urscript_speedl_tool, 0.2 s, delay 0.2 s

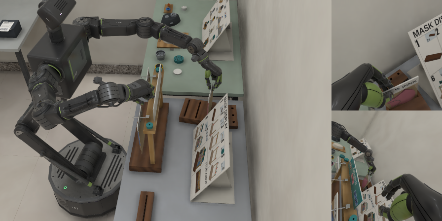R -116 1038 1108, 24 94 24, 67 -34 66, 20, tips 15 29 125, 24 64 126, 7 64 125, -10 40 66, -22 39 60. L 184 1324 1485, -8 95 -30, -97 0 25, 1, tips 15 -38 125, 24 -54 126, 6 -54 125, -10 -40 66, -21 -39 60. Base. Camera 1508, -3 71 71, 100 4 0

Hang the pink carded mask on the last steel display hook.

speedl(in_tool([0.000, 0.000, 0.000, 0.00, 0.00, 0.00]), a=5) # right
rq_move(201) # right
set_thumb([0.000, 0.000, 0.000]) # right
set_index([0.000, 0.000, 0.000]) # right
set_middle([0.000, 0.000, 0.000]) # right
set_ring([0.000, 0.000, 0.000]) # right
set_little([0.000, 0.000, 0.000]) # right
speedl(in_tool([0.025, 0.002, -0.065, 0.00, 0.00, 0.00]), a=5) # left
rq_move(255) # left
set_thumb([0.005, -0.035, -0.016]) # left
set_index([-0.003, 0.015, -0.010]) # left
set_middle([-0.002, 0.005, -0.009]) # left
set_ring([0.000, 0.000, -0.012]) # left
set_little([0.002, 0.001, -0.012]) # left
set_base([0.000, 0.000, 0.00])
